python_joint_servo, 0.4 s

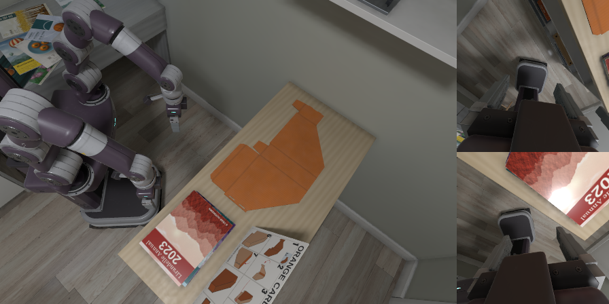R joints 12 0 17 125 0 38 -12, 331 -247 125, 0 0 -100, 0 -100 0, 94. L joints -23 14 12 99 0 55 23, 413 40 170, 0 0 -100, 0 -100 0, 94. Torso joints 618. Base. Camera 508 -539 1013, 11 45 -89, 99 -6 9
right.servo_j([0.216, 0.008, 0.294, 2.176, 0.001, 0.665, -0.216])
right.gripper.move(0.094)
left.servo_j([-0.404, 0.246, 0.214, 1.725, 0.000, 0.959, 0.404])
left.gripper.move(0.094)
torso.move(0.618)
base.move(0.000, 0.000, 0.000)

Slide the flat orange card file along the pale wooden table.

right.servo_j([0.218, 0.006, 0.294, 2.178, 0.002, 0.664, -0.220])
left.servo_j([-0.407, 0.244, 0.214, 1.727, -0.001, 0.958, 0.407])
base.move(0.026, 0.027, -0.035)
